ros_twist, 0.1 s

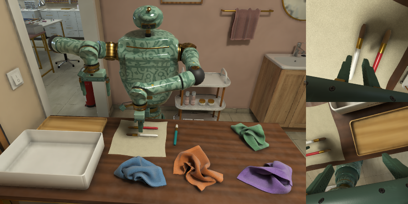R 450 -230 219, -1 1 -100, 0 -100 -1, 110. L 505 -8 55, 0 0 -100, -100 0 0, 24. Base. Camera 1302 100 686, -86 -5 -51, -6 100 0

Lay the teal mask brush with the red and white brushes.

right_twist: {linear: {x: 0.000, y: 0.000, z: 0.000}, angular: {x: 0.00, y: 0.00, z: 0.00}}
right_gripper: {position: 0.110}
left_twist: {linear: {x: -0.007, y: 0.081, z: 0.014}, angular: {x: 0.00, y: 0.00, z: 0.63}}
left_gripper: {position: 0.026}
cmd_vel: {linear: {x: 0.000, y: 0.000}, angular: {z: 0.00}}
